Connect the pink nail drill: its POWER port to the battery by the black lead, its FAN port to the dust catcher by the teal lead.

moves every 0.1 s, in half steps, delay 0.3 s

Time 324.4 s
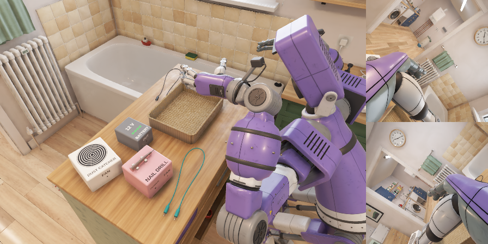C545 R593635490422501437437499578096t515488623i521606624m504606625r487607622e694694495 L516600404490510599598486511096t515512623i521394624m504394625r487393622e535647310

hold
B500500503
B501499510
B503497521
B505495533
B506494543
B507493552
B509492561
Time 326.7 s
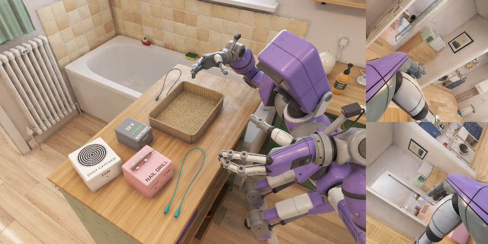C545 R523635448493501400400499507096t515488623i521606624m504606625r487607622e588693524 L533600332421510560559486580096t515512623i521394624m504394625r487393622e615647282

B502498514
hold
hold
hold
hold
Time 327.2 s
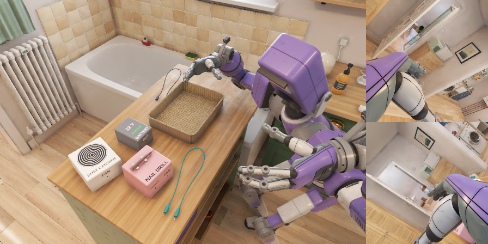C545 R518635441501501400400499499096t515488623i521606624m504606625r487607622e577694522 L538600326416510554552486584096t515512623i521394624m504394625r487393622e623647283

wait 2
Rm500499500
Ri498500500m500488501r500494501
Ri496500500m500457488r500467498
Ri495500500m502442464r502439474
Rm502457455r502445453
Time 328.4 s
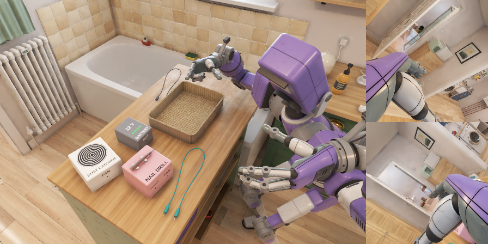C545 R518635441501501400400499499072t515488623i516605624m506544579r490540571e577694522 L538600326416510554552486584096t515512623i521394624m504394625r487393622e623647283

R477524530513502499500t500510501i500490501
R462542551521506498500t500512501i500488501
R452552565525506499500t500511499i500488496
R448558571530506499500t500507498i500494498
R446558572530506499500t500505497i500496496
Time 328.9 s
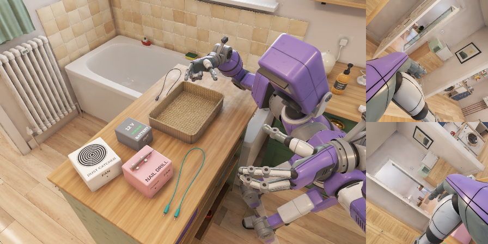C545 R514640446499509400400499501057t515497624i516595625m506544575r490540566e578695522 L538600326416510554552486584096t515512623i521394624m504394625r487393622e623647283

R446558572530508499500t500505500i500497501m500500499
R445560575531508497500t500511501i500489500m500500497r500500498
R446560572531508497500t500500498i500500499m501500500r499500500
R446558572531508497500t500503501i500496499m501500500r500500499
R444558573531508497500t501509500i501491498m500500498r500501498
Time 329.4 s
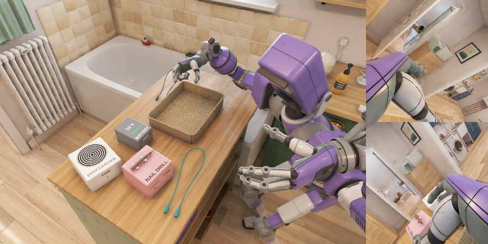C545 R500656465494534406400499506040t515509623i516584623m506544573r490540566e579693523 L538600326416510554552486584096t515512623i521394624m504394625r487393622e623647283

R444560573531508497500t500497499i500504500m499500501r500500501
R446558572530508495500t499494497
R444558573530508495500i499510500m500500502
R446558572528508496500
R444560573531508497500
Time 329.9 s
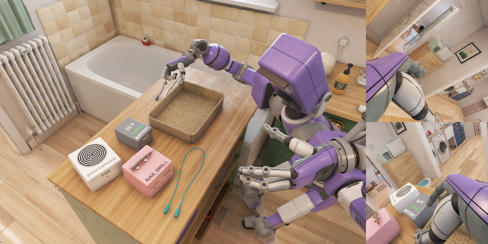C545 R485672484490558419401500512039t516510622i516584622m506544574r490540566e577685526 L538600326416510554552486584096t515512623i521394624m504394625r487393622e623647283

R446558570530508495500
R447554570528508496500
R448556571528510496500
R446558570528510496500
R446564566530508495500
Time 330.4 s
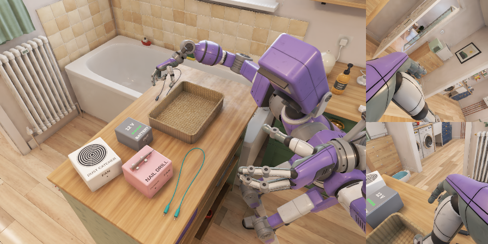C545 R471688503489577437402501518045t515506620i515588621m506544574r490540566e572673528 L538600326416510554552486584096t515512623i521394624m504394625r487393622e623647283

R451572555529508493500
R461578543528508494500
R475574525519504495500
R489560511512502498500
R496534501
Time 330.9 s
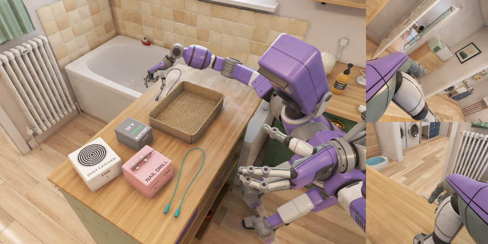C545 R459706520490591459403501524044t515506620i515588621m506544574r490540566e559679521 L538600326416510554552486584096t515512623i521394624m504394625r487393622e623647283

hold
hold
hold
R499522498
R500542496
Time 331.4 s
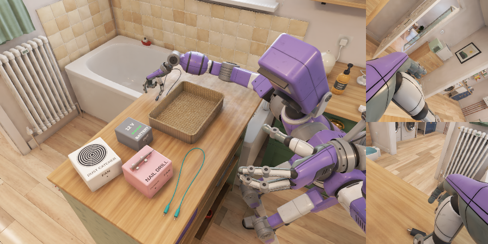C545 R458714522491593464403500525044t515506620i515588621m506544574r490540566e558681520 L538600326416510554552486584096t515512623i521394624m504394625r487393622e623647283

R499544496
R494528500
R487514505
R481508505t499501500
R474506506
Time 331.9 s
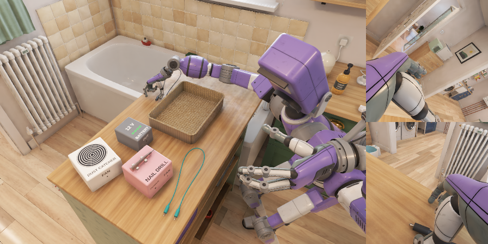C545 R457721521491593463403500525045t515506620i515588621m506544574r490540566e558684519 L538600326416510554552486584096t515512623i521394624m504394625r487393622e623647283

R474504506
R486498503
R500490500t497502500
R504478500t497502500
R502470499t501502497i500497496
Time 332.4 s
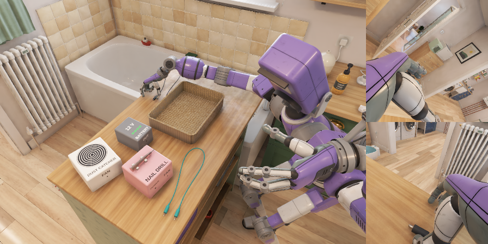C545 R452721522491593463403501525045t515506620i515587621m506544574r490540566e551684514 L538600326416510554552486584096t515512623i521394624m504394625r487393622e623647283

R502480499t502507490i500492488
R506492498t503511486i501489487
R508500499t502511490i501490492
R508500499t502509495i502490497
R508502499t501505499i501494500
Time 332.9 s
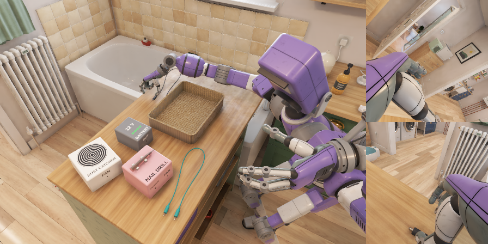C545 R453717522491593464403500525032t515514611i515579610m506544574r490540566e553683516 L538600326416510554552486584096t515512623i521394624m504394625r487393622e623647283

R507502497i501495500
R509502496i500496500
R510500498t500501500i500497500
R508500499t500503500
R507502497
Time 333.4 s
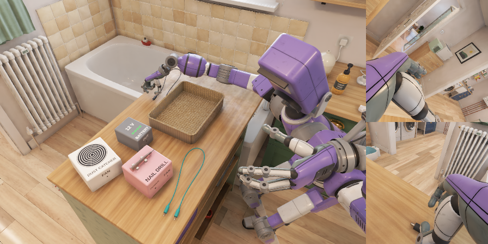C545 R456717522491593464403500525018t517523607i517568608m506544574r490540566e556683518 L538600326416510554552486584096t515512623i521394624m504394625r487393622e623647283

R507502497t501503499i501496498m500500499r500500499
R508502499t500501500i500500499m500500501r500500499
Rt500502499i500498499m500500499
Rt500501500i499502501m500500501r500500501
Ri500501501r500500501
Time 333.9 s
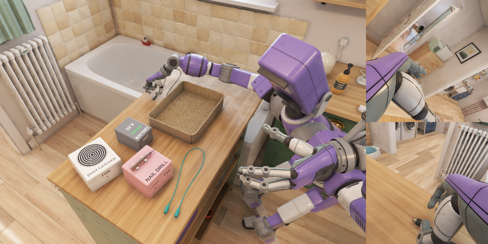C545 R458718521491593464403500525013t517527606i518565607m506544574r490540566e558683519 L538600326416510554552486584096t515512623i521394624m504394625r487393622e623647283

hold
hold
R506514500500512500500
R511526500500524500500
R510532498500522500500
R506530500500516500500
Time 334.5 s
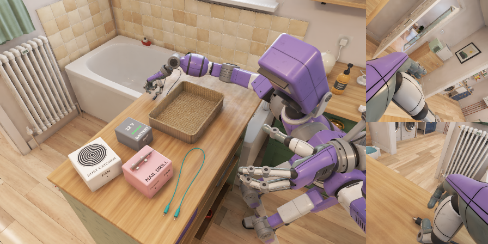C545 R458719521490593464404500528012t517528606i518566608m506543575r490540566e560683520 L538600326416510554552486584096t515512623i521394624m504394625r487393622e623647283

R502528499
R500520500
R500512500
hold
hold
